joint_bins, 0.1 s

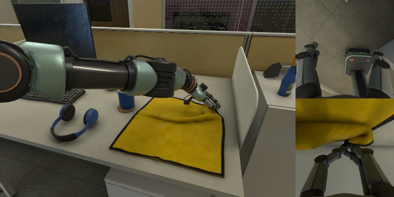R joints -17 75 51 34 -67 12, 188 -918 788, -38 -67 -64, 87 -49 1, 0, tips 0 -7 145, 12 5 147, -12 3 146. L joints 25 0 81 0 -106 90, 544 237 698, 0 0 -100, 0 -100 0, 126, tips 0 75 145, 12 -74 147, -12 -74 147. Torso joints 602. Camera -318 -329 1272, 77 -37 -52, -45 -89 -3

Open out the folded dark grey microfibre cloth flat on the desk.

130 128 123 130 135 116 0 128 128 128 128 128 128 128 128 128 128 128 128 128 128 128 255 128 128 128 128 128 128 128 128 128 128
